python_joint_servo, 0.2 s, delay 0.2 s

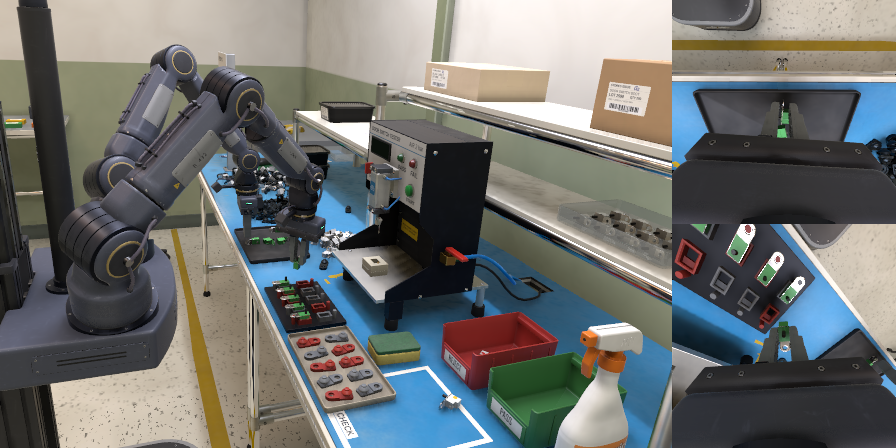R joints -34 56 -8 84 -4 46 -14, 480 74 83, -1 16 -99, -73 67 11, 15. L joints 24 31 -3 107 -28 37 -9, 407 382 45, 0 0 -100, 7 100 0, 13. Torso joints 499. Base. Camera 139 -1120 622, 32 88 -34, 94 -33 5
right.servo_j([-0.598, 0.982, -0.131, 1.466, -0.076, 0.797, -0.245])
right.gripper.move(0.015)
left.servo_j([0.416, 0.538, -0.052, 1.859, -0.486, 0.642, -0.150])
left.gripper.move(0.013)
torso.move(0.499)
base.move(0.000, 0.000, 0.000)

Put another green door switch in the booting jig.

right.servo_j([-0.757, 1.060, -0.368, 1.410, 0.055, 0.870, 0.382])
right.gripper.move(0.000)
left.servo_j([0.408, 0.541, -0.057, 1.858, -0.490, 0.643, -0.140])
